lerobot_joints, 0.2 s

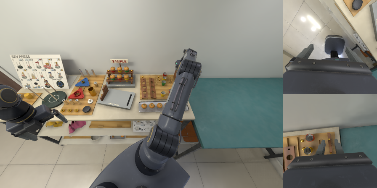R joints 60 42 -8 43 11 52 -30, 382 -816 131, 35 -31 -88, -66 -75 -1, 30. L joints -22 16 -2 96 -19 76 26, 420 147 250, 0 0 -100, 0 -100 0, 110. Torso joints 538. Base. Head -41 50. Camera 30 -53 687, 48 -42 -77, -66 -75 0
{"right_j1.pos": 59.8, "right_j2.pos": 41.7, "right_j3.pos": -8.4, "right_j4.pos": 43.2, "right_j5.pos": 11.2, "right_j6.pos": 52.1, "right_j7.pos": -29.6, "right_grip.pos": 28, "left_j1.pos": -22.1, "left_j2.pos": 15.8, "left_j3.pos": -2.2, "left_j4.pos": 95.6, "left_j5.pos": -18.7, "left_j6.pos": 76.5, "left_j7.pos": 25.7, "left_grip.pos": 100, "t1.pos": 538.0, "forward.pos": 0.0, "left.pos": 0.0, "turn_left.pos": 0.0, "pan.pos": -41.0, "tilt.pos": 50.1}

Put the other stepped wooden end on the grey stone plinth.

{"right_j1.pos": 59.9, "right_j2.pos": 42.1, "right_j3.pos": -8.2, "right_j4.pos": 43.6, "right_j5.pos": 11.3, "right_j6.pos": 51.5, "right_j7.pos": -30.0, "right_grip.pos": 28, "left_j1.pos": -22.1, "left_j2.pos": 15.8, "left_j3.pos": -2.1, "left_j4.pos": 95.6, "left_j5.pos": -18.7, "left_j6.pos": 76.5, "left_j7.pos": 25.7, "left_grip.pos": 100, "t1.pos": 537.9, "forward.pos": 0.0, "left.pos": 0.0, "turn_left.pos": 0.0, "pan.pos": -41.0, "tilt.pos": 50.1}
